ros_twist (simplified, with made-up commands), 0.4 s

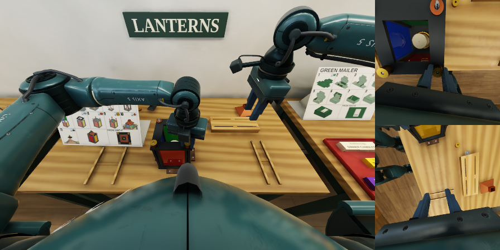R 399 -200 304, 0 0 -100, 100 0 0, 38. L 351 0 195, 2 -1 -100, -24 -97 1, 22. Base. Head 0 49. Camera 108 0 570, 66 0 -75, 0 -100 0

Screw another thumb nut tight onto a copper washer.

right_twist: {linear: {x: 0.000, y: 0.000, z: 0.000}, angular: {x: 0.00, y: 0.00, z: 0.00}}
right_gripper: {position: 0.038}
left_twist: {linear: {x: 0.000, y: 0.000, z: 0.000}, angular: {x: 0.05, y: -0.03, z: -1.97}}
left_gripper: {position: 0.000}
cmd_vel: {linear: {x: 0.000, y: 0.000}, angular: {z: 0.000}}
head: {pan: 0.00, tilt: 0.00}
